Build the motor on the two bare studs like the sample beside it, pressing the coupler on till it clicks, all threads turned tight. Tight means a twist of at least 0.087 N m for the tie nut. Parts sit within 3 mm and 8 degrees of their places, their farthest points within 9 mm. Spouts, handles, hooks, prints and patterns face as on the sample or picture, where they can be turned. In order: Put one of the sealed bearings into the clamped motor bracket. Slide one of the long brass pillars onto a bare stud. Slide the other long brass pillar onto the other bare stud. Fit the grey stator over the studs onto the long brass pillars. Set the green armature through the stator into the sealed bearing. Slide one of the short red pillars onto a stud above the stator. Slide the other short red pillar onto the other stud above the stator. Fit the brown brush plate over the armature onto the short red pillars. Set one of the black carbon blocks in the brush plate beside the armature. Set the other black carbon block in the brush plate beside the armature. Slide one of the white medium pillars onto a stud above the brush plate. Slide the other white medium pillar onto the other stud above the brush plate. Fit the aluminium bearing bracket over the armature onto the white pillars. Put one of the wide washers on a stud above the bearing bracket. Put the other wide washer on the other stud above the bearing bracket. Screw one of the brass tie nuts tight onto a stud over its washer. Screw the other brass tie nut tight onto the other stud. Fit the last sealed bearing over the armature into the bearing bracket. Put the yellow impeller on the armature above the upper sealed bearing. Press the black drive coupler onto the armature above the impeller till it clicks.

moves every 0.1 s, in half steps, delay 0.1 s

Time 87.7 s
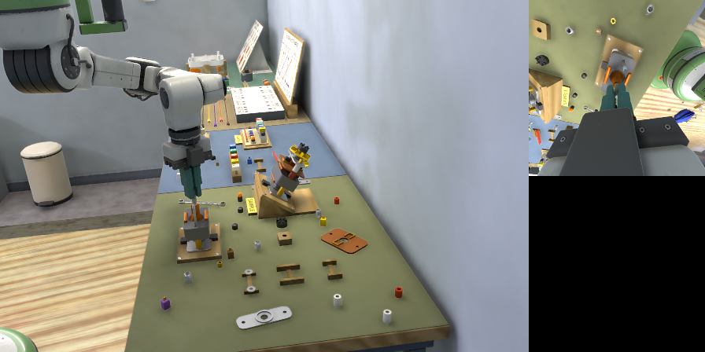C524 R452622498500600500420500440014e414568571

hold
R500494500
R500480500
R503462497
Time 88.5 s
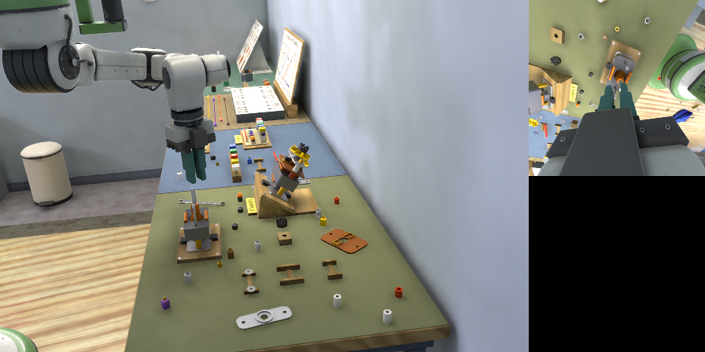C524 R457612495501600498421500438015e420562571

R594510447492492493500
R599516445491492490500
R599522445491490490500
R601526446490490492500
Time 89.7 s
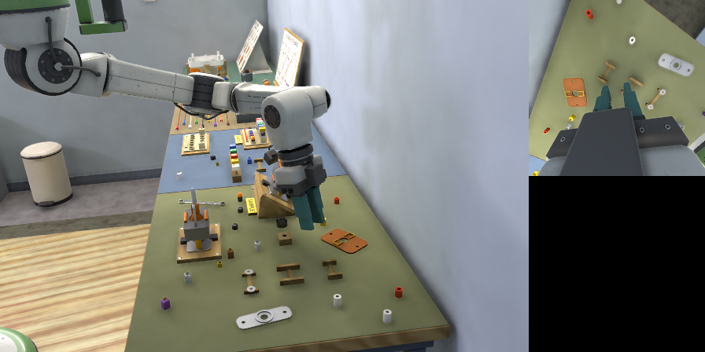C524 R520626461519597482434499425026e459574540

R597536451493492489500e538512433
R597538451493492489500e535514428
R598540449493490489500e535510423
R592544453493492489500
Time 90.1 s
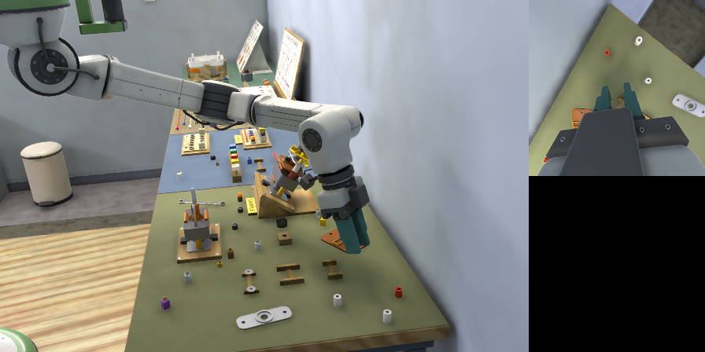C524 R541634450527594480439500420026e468576525

R582544458493492489500
R560542471
R533536487498498495500
R514524497
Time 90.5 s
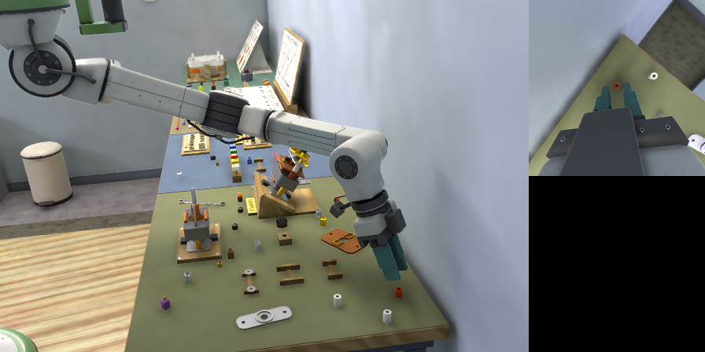C524 R556644441532592477443500418026e474578508

R504512501
R500502500
R499500502
hold
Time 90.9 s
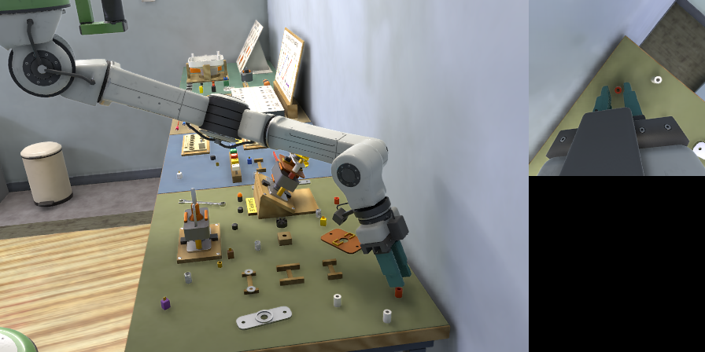C524 R557646441533591477443500418026e474580506

hold
R500512500
R498524499
R498532499
R500528500
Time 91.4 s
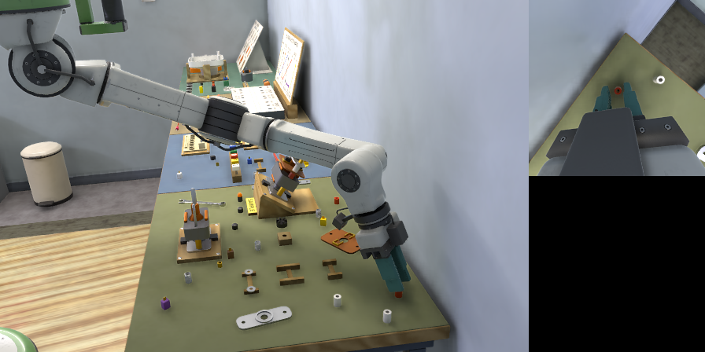C524 R557649441533591477443500418026e473581505

R500518500
hold
hold
R500498500501500498474
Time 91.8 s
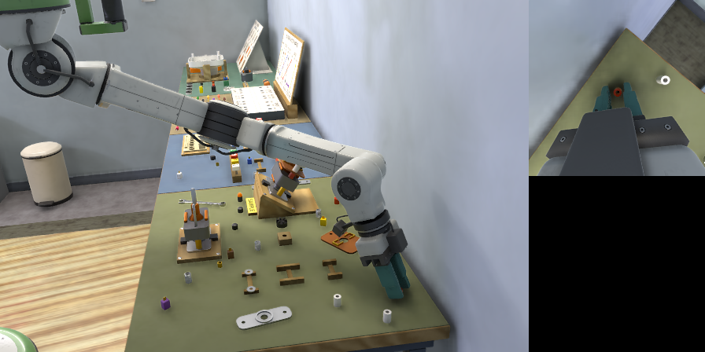C524 R557653441533591477443500418026e472583504

hold
R500498500500500500500
hold
hold
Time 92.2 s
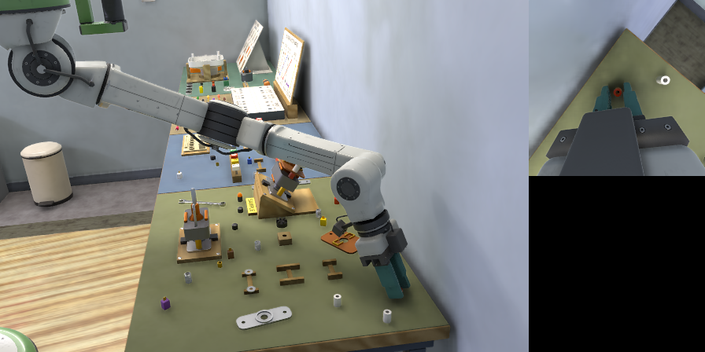C524 R557653441534591477443500418022e472583504

R498500499
hold
hold
R500498500
R500488500
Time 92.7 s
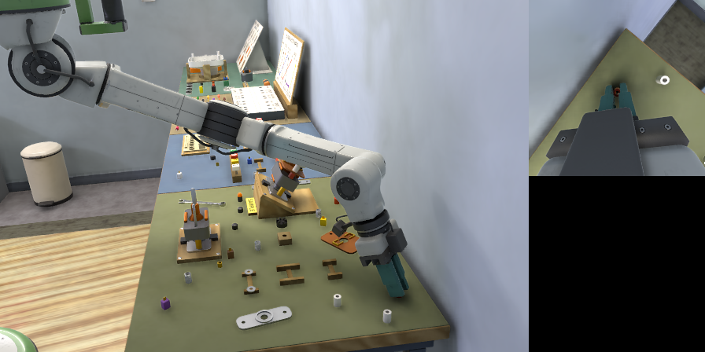C524 R557653441534591477443500418013e472583504

R497472501
R489452507500502500500e502478529
R477438515500504500500e497476548
R453440529500510500500e483488570
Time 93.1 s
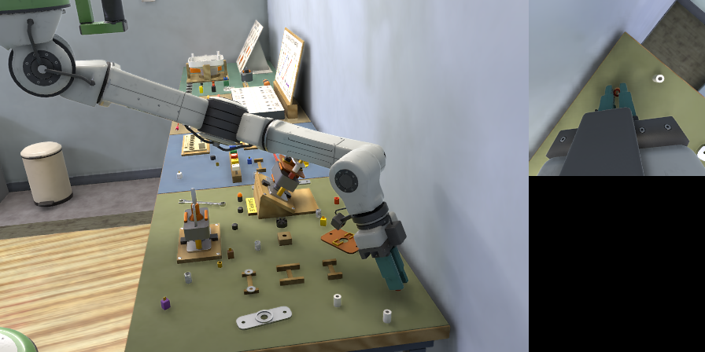C524 R556647442534591477443501418013e473581507

R429450542499516502500e467496588
R417458550499520502500
R414460554499522502500
R412462553499522502500
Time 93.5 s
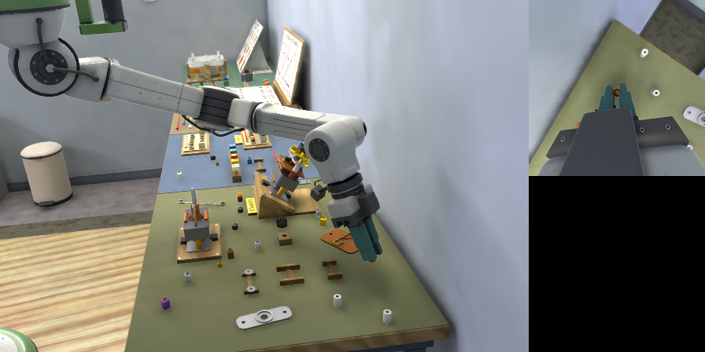C524 R543636450532591474435501424013e467579525

R412464553501520503500
R412466555501520503500e443492575
R412466555499522502500e437490573
R410470554499522502500e432492569
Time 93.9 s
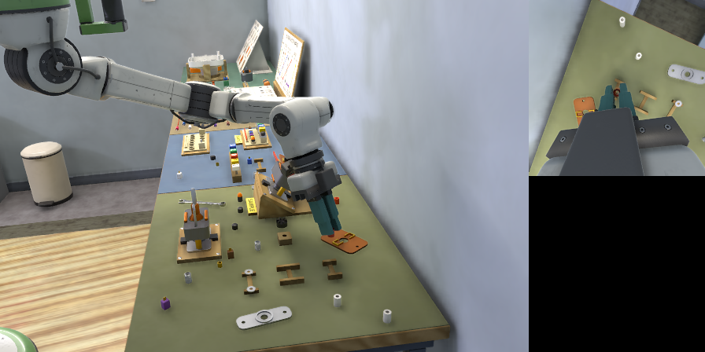C524 R524628462527591470424501435013e454579542

R410470554499522502500
R409472556502522501500
R411472557500522500500
R409476556499522502500
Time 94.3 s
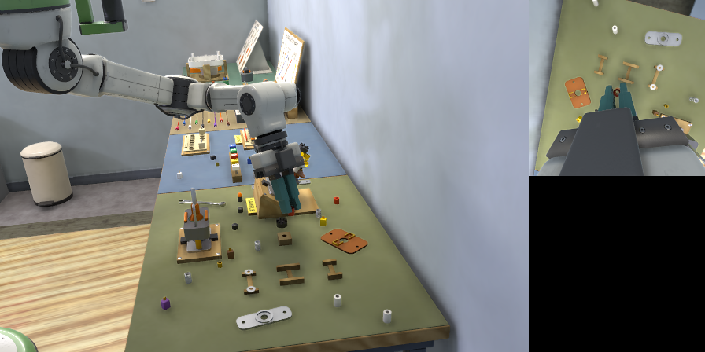C524 R505621474522591466415501448013e439578556

R409478556499520502500e412488546
R409478556501522503500
R409480556499522502500
R409482556499522502500
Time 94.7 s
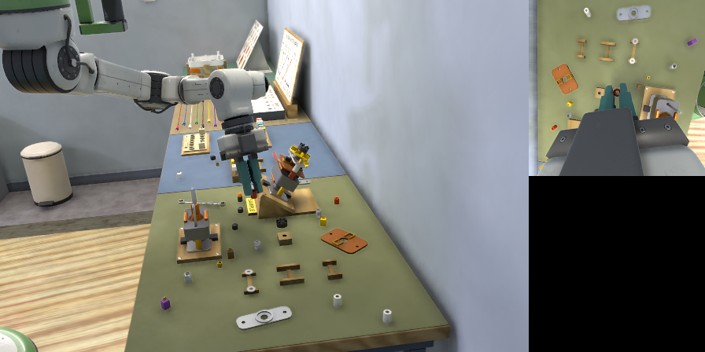C524 R485616486516592463408501461013e420576567

R408484558499522502500
R408486558500522500500
R408490558500522500500e387480511
R419496551499520502500e398482505
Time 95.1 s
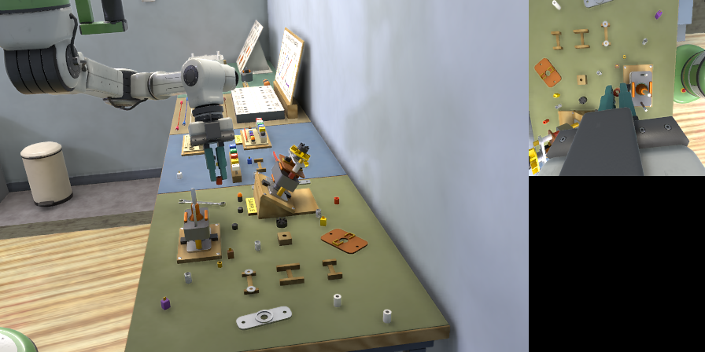C524 R463612500510591461402501478013e390573572

R435506542499516502500
R461516526500510500500
R481520512
R494514504
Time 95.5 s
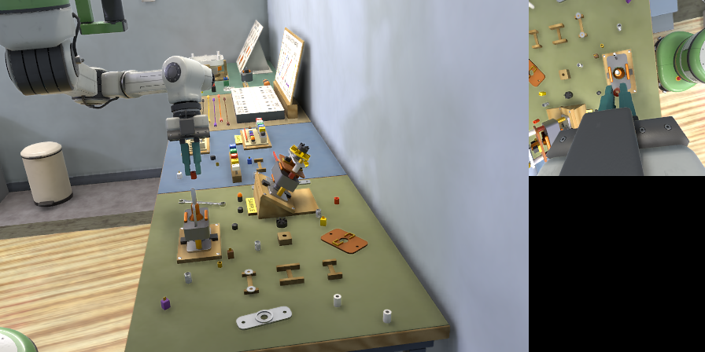C524 R452614507506591460401501488013e378572571

hold
hold
hold
R502510501499500502500
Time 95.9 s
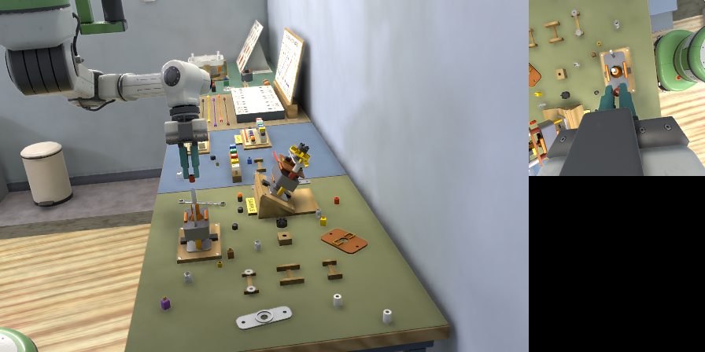C524 R451616507505591460401501488013e377573571

R502518501
R502520501
R500520500
R500520500
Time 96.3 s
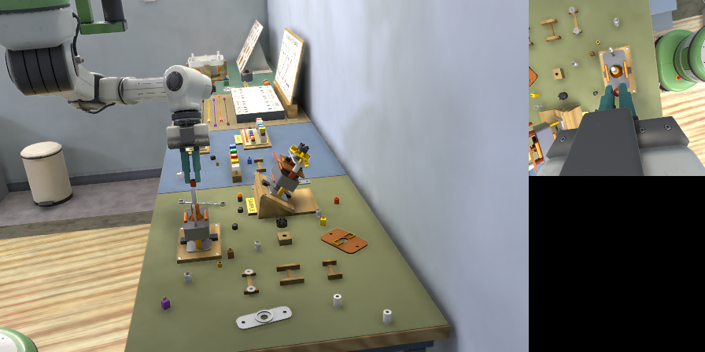C524 R451619508505591459401500488013e377575570

R500518500
R500518500
R500520500
R500524500
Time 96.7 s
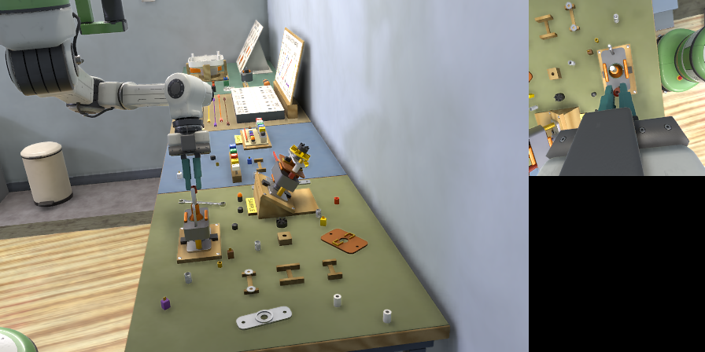C524 R452624508505591459401500488013e376577569

R500528500
R500536500
R500540500
R500532500
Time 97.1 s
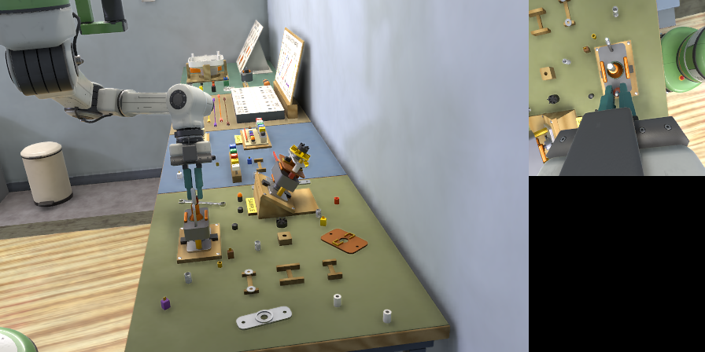C524 R452631508505591459401500488013e375580568

R500520500
R500508500
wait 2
R500500500500500500510
R500500500500500500506
hold
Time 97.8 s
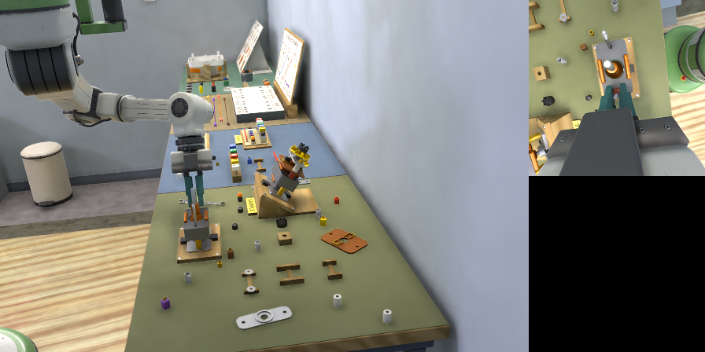C524 R452634508505591459401500488013e374583566

hold
hold
hold
R500492500
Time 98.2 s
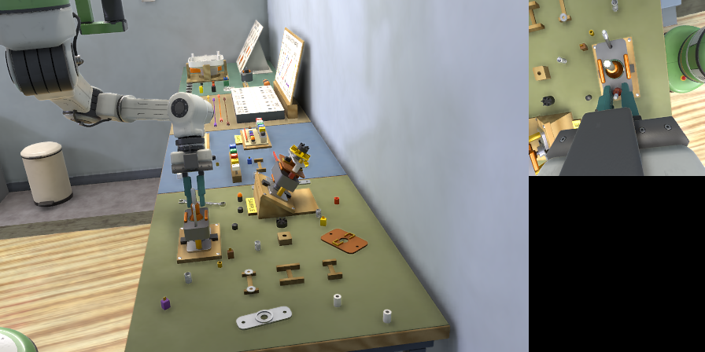C524 R452635508505591459401500488019e374583566

R500480500
R500458500
R498432499
R504416501502502501500
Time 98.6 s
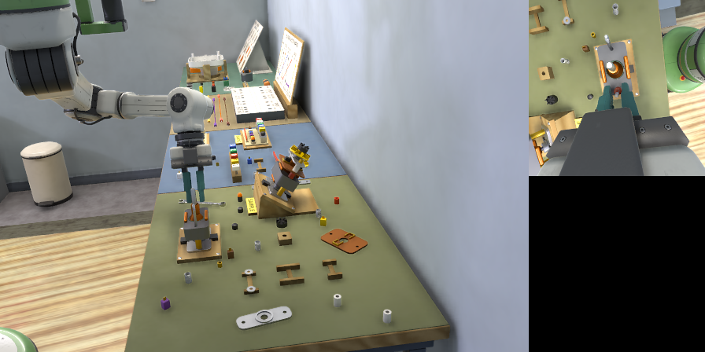C524 R452630508505591459401500488019e375581567

R515414506e537448527
R538428514506506500507
R565450526515510501500
R588470533519514501500
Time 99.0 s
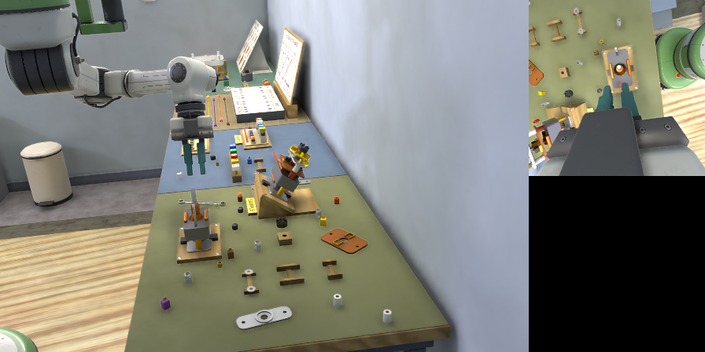C524 R455613509504592462400500490019e383570573

R599482537521516501500
R602488540522516499500e609450500
R604494543522514499500e601452493
R604496543522514498500e595456486
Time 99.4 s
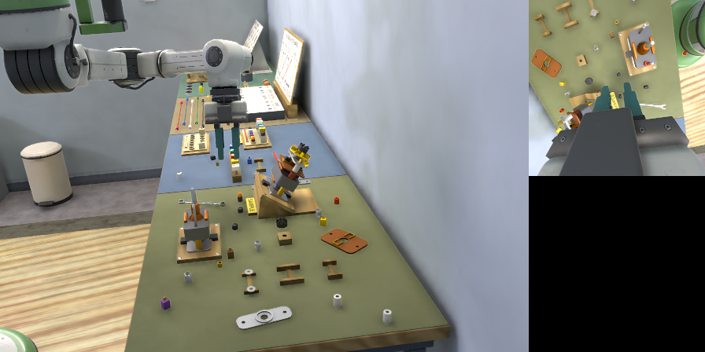C524 R476608517499597476400499502026e407560575

R604496543522516498500e591470478
R606494543523516496500e588488471
R606492543523516496500e583494467
R604494543523516496500e580492463
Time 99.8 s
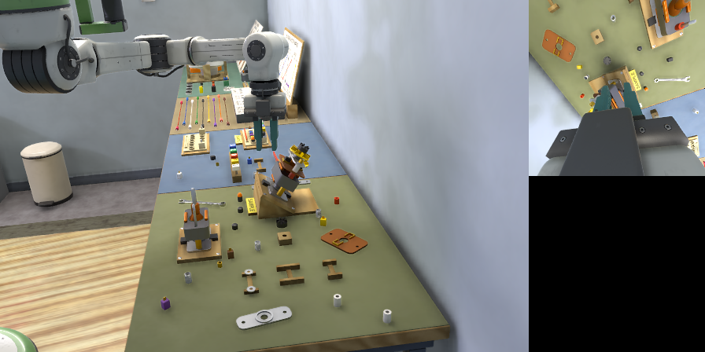C524 R498607526498600491401499513026e427553570

R604498543524514494500e577488460
R600514541522514493500
R592538538519514494500
R583562535517512494500
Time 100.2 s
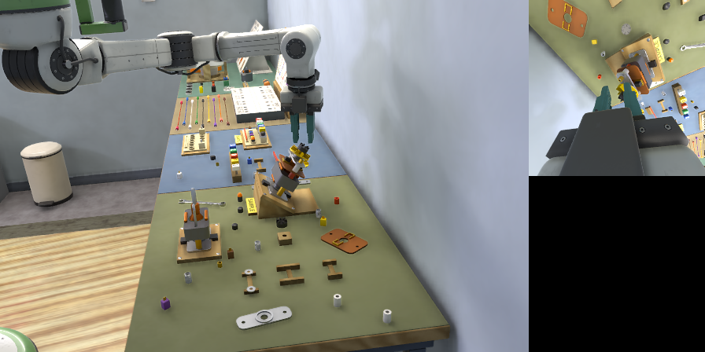C524 R521607534502600507403500524026e443551562

R574580532517510494500
R559592526515508495500
R542600520510508497500
R523604513505504498500e515546471
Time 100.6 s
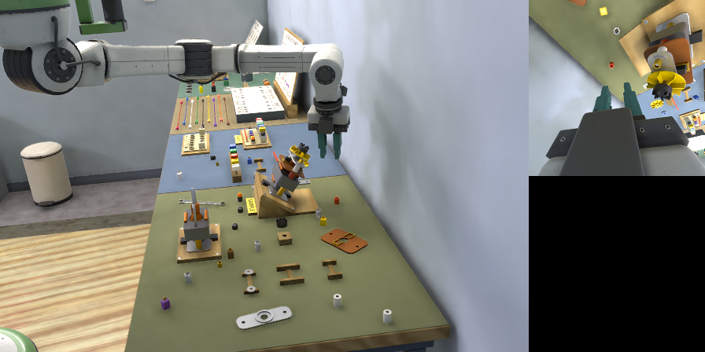C524 R537622540505598518405500531026e454557552

R508600507503502497500e508544479
R500582504
R499556504
R497530501
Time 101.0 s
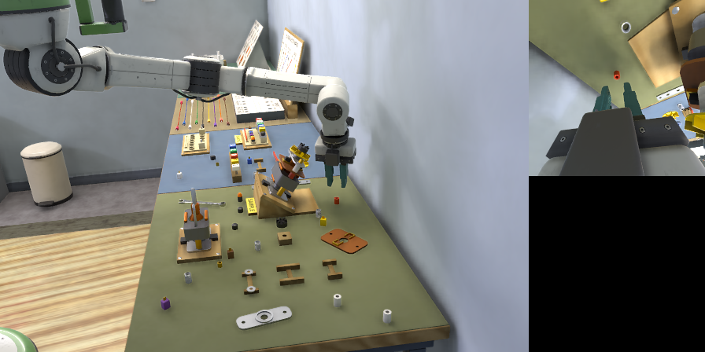C524 R540642542507598520406500533026e457566546

hold
hold
hold
R499506502
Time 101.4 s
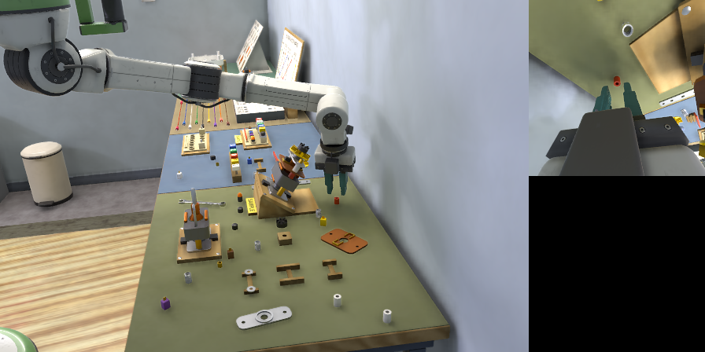C524 R540646542507598520406500533026e457568546

R499514502
R498524499
R498528499
R500524500
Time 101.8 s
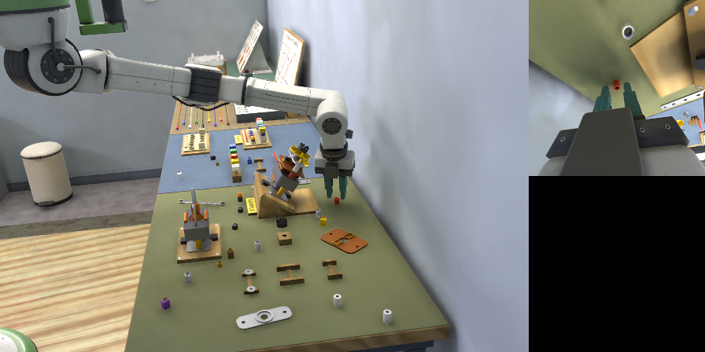C524 R539650542507598520406500533026e457570545

R500516500
R500508500
hold
hold
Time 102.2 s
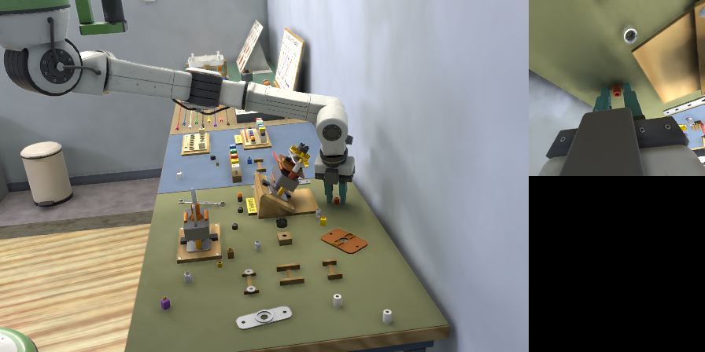C524 R539653542507598520406500533026e457572544

R500498500500500500474
hold
hold
hold
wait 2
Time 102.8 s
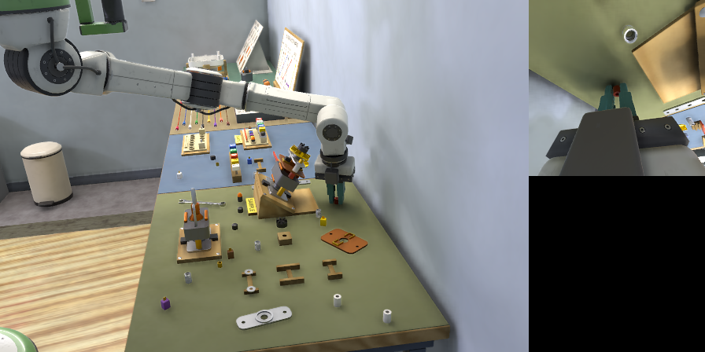C524 R540653542507598520406500533013e457572544

R498498499
R498486499
R500468500
R500440500
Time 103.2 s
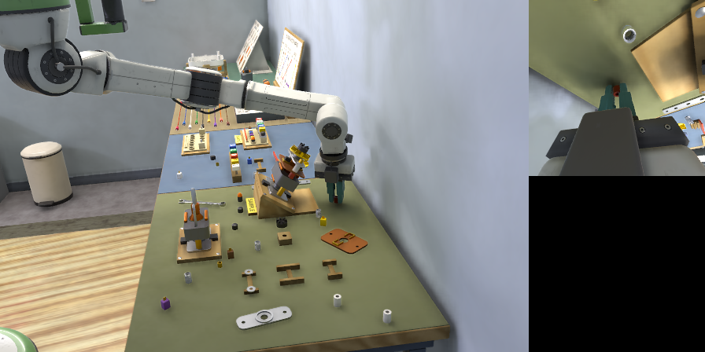C524 R539651542507598520406500533013e457571544

R499418497e496454522
R494400498499498502500e495442526
R488396493499494502500
R465406479500486500500
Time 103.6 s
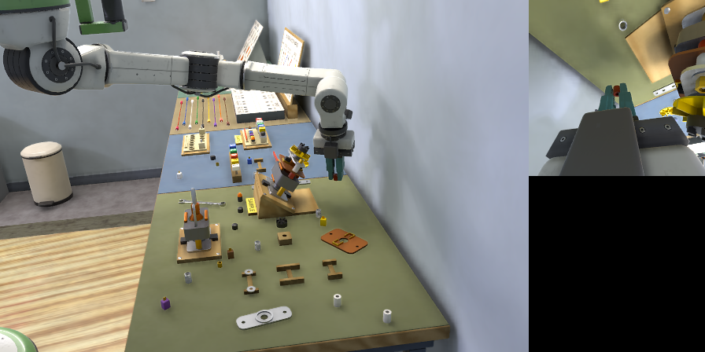C524 R538630541507598520405500532013e455560550

R443418464500476500500
R426432453499468502500
R417444448499464502500e471480528
R411458446499464502500e472486524
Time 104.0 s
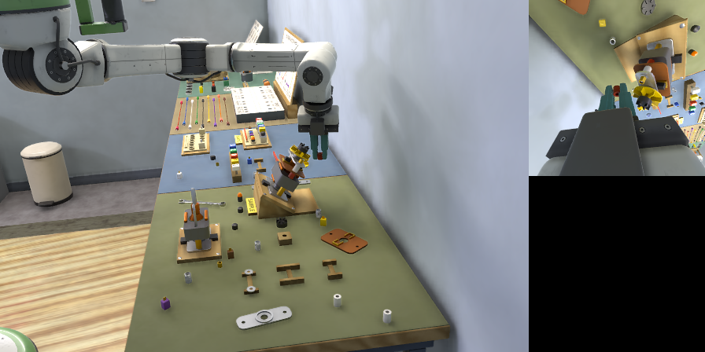C524 R526616534503598521401500514013e450555556

R408470443499462502500e473496520
R409480441499460502500e476492519
R407486440499460502500e479496516
R407492440499460502500e482498513
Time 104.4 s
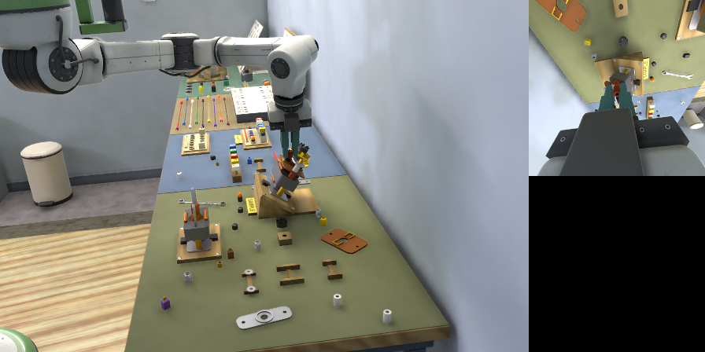C524 R507610522498598521401501486013e444552561

R407496440499460502500e486504510
R407498440499462502500e489508507
R407502440498462499500e493508502
R407504440498460499500e498498499
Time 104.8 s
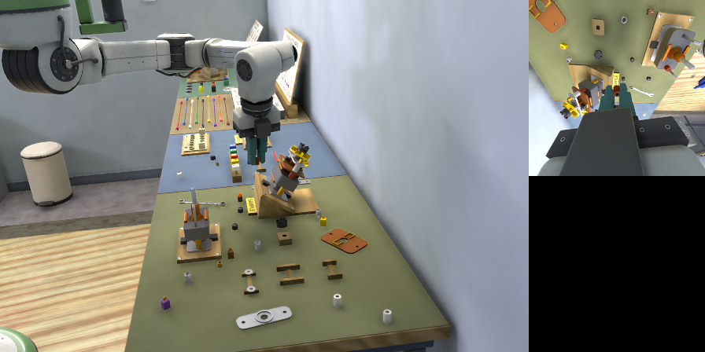C524 R487609509492598520409501459013e441552563

R407506440499460502500e503502499
R408508438499460502500e509506493
R410512439497462501500e508504495
R418518444497464501500e515498488
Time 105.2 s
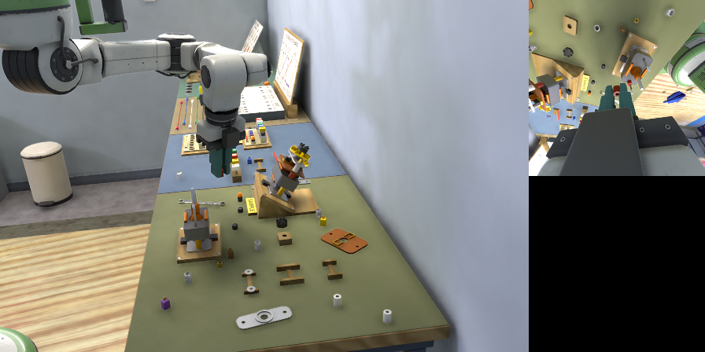C524 R467610497487598517424501435013e441553563

R430522453499470502500e516504491
R454526468499480502500e514502490
R478526483e508500496
R494518493
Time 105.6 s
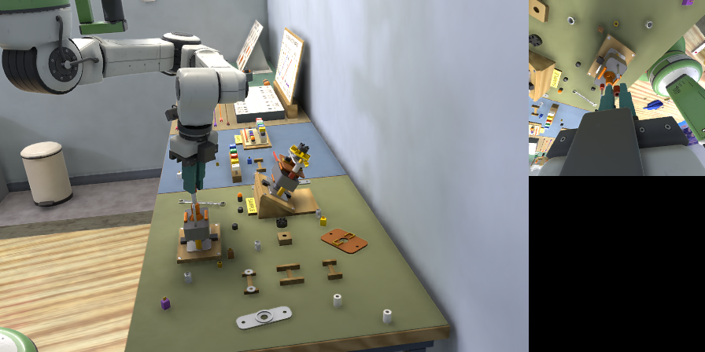C524 R454615489484598514438501422013e444553561

R499506497498498499500
hold
hold
R500510500
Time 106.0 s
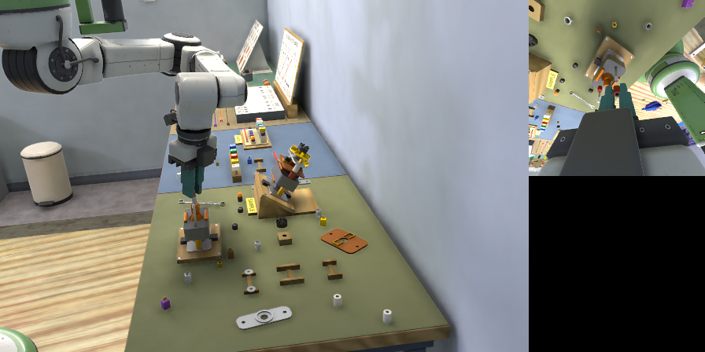C524 R454616488484598513439500421013e444553561

R500518500
R500520500
R500520500
R500520500
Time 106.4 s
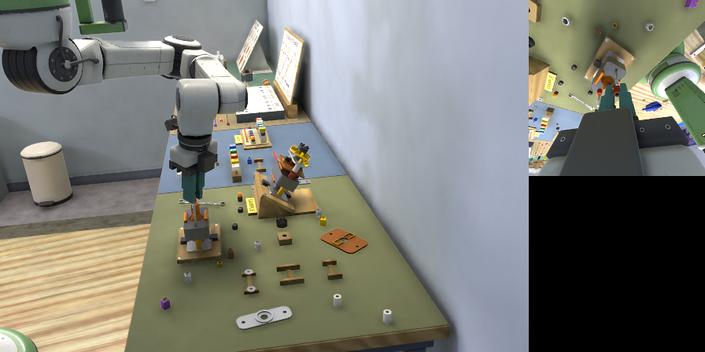C524 R454621488484598513439500421013e444556561

R498518499502500501500
R500518500
R500520500
R500524500
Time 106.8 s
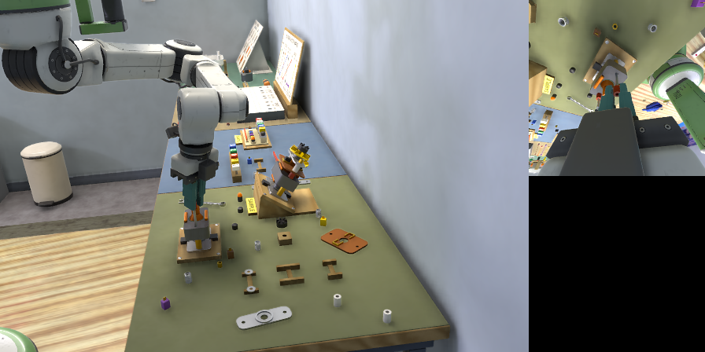C524 R454624488483598514439501421013e444557560

R500528500
R500536500
R500540500
R500532500
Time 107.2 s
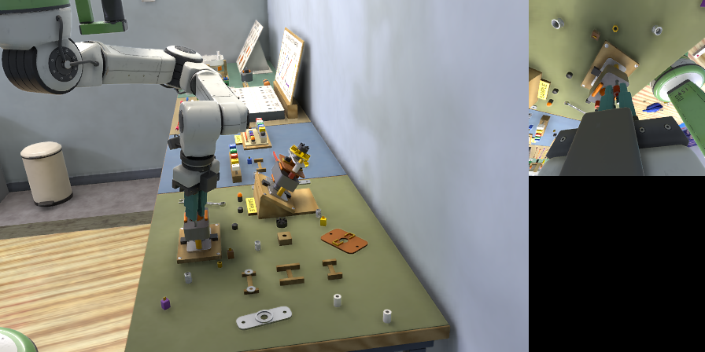C524 R454631488483598514438500421013e443561560

R500518500
R500508500
hold
hold
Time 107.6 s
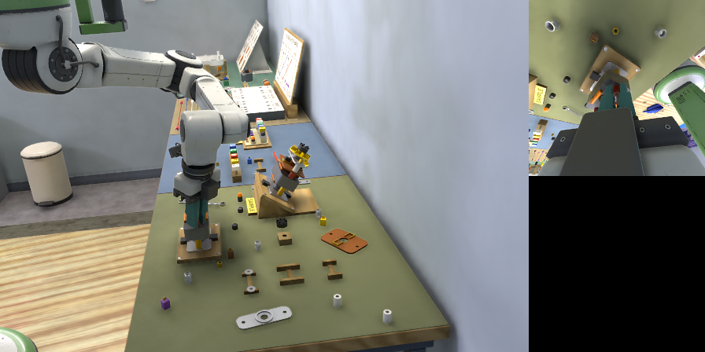C524 R454635488483598513439500421013e443564559

R500500500500500500510
R500500500500500500506
hold
hold
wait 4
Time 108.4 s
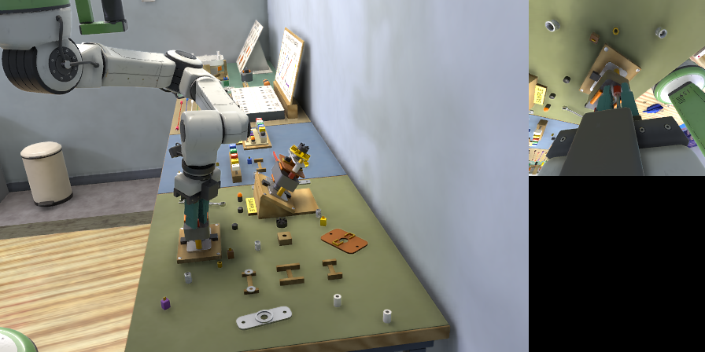C524 R454635488483598514439500421019e443564559

R498498499
R498488499
R500472500
R500448500e507468505
R500428500e509456505
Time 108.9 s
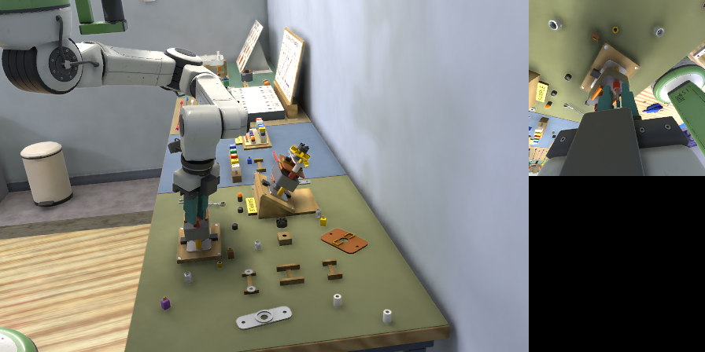C524 R454631488483598513439500421019e443563559

R509424499498502499500e507454505
R521434501498502499540e508456501
R545462504499504497540e509474499
R569490504497504497540e511490493
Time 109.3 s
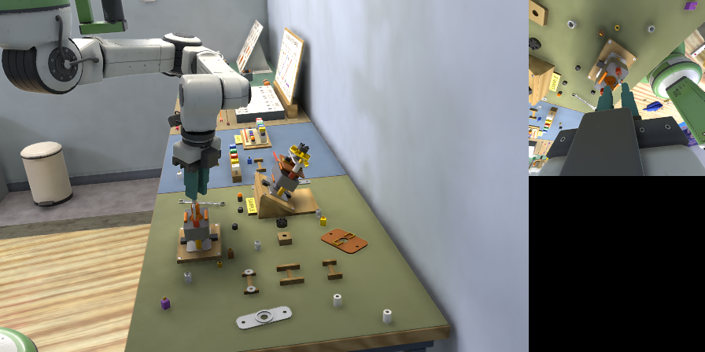C524 R457616489484598513438500422019e444553561

R590510505496506494540e515498488
R600522507496506494540e518506487
R602530506496506494540e521512482
R602534506494508493540e523514479
